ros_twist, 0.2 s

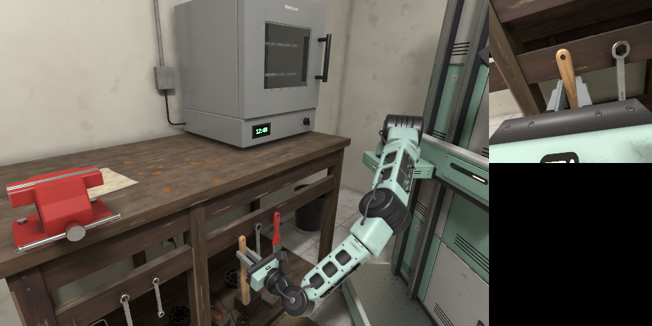R 785 137 527, 70 -70 13, -71 -71 0, 21. Camera 748 851 1090, 4 -94 -33, -100 -4 0

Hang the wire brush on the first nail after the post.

twist: {linear: {x: 0.002, y: -0.006, z: -0.003}, angular: {x: 0.00, y: 0.00, z: 0.00}}
gripper: {position: 0.000}
